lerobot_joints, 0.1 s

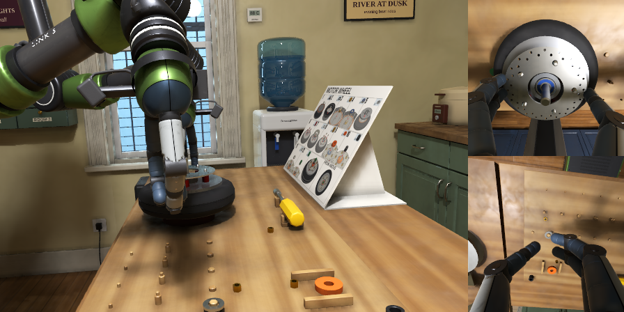R joints 15 0 115 -35 -94 -125, 447 -381 168, 0 0 -100, -20 98 0, 16, tips 0 -17 146, 12 16 147, -12 16 146. L joints -24 3 102 37 -90 113, 444 -11 117, 1 0 -100, -10 -99 -1, 114, tips 0 65 145, 12 -65 147, -12 -65 147. Torso joints 777. Base. Camera 486 -800 284, 7 98 -18, 100 -8 -4
{"right_j1.pos": 14.6, "right_j2.pos": -0.3, "right_j3.pos": 115.0, "right_j4.pos": -35.2, "right_j5.pos": -93.6, "right_j6.pos": -125.1, "right_grip.pos": 12, "right_thumb_x.pos": 0.0, "right_thumb_y.pos": -16.9, "right_thumb_z.pos": 145.5, "right_index_x.pos": 11.5, "right_index_y.pos": 15.8, "right_index_z.pos": 146.8, "right_middle_x.pos": -11.5, "right_middle_y.pos": 16.0, "right_middle_z.pos": 146.4, "left_j1.pos": -23.9, "left_j2.pos": 3.4, "left_j3.pos": 101.9, "left_j4.pos": 37.1, "left_j5.pos": -90.1, "left_j6.pos": 113.0, "left_grip.pos": 90, "left_thumb_x.pos": 0.0, "left_thumb_y.pos": 65.4, "left_thumb_z.pos": 145.3, "left_index_x.pos": 11.5, "left_index_y.pos": -65.4, "left_index_z.pos": 146.9, "left_middle_x.pos": -11.5, "left_middle_y.pos": -65.0, "left_middle_z.pos": 146.5, "t1.pos": 777.2, "forward.pos": 0.0, "left.pos": 0.0, "turn_left.pos": 0.0}

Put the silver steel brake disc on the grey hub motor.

{"right_j1.pos": 14.6, "right_j2.pos": -0.3, "right_j3.pos": 115.0, "right_j4.pos": -35.2, "right_j5.pos": -93.6, "right_j6.pos": -125.1, "right_grip.pos": 12, "right_thumb_x.pos": 0.0, "right_thumb_y.pos": -16.9, "right_thumb_z.pos": 145.0, "right_index_x.pos": 11.5, "right_index_y.pos": 16.5, "right_index_z.pos": 146.9, "right_middle_x.pos": -11.5, "right_middle_y.pos": 16.1, "right_middle_z.pos": 146.4, "left_j1.pos": -23.9, "left_j2.pos": 3.3, "left_j3.pos": 101.2, "left_j4.pos": 37.1, "left_j5.pos": -89.4, "left_j6.pos": 112.5, "left_grip.pos": 79, "left_thumb_x.pos": 0.0, "left_thumb_y.pos": 53.4, "left_thumb_z.pos": 147.5, "left_index_x.pos": 11.5, "left_index_y.pos": -56.0, "left_index_z.pos": 148.7, "left_middle_x.pos": -11.5, "left_middle_y.pos": -54.7, "left_middle_z.pos": 148.2, "t1.pos": 777.3, "forward.pos": -0.1, "left.pos": 0.1, "turn_left.pos": 0.0}
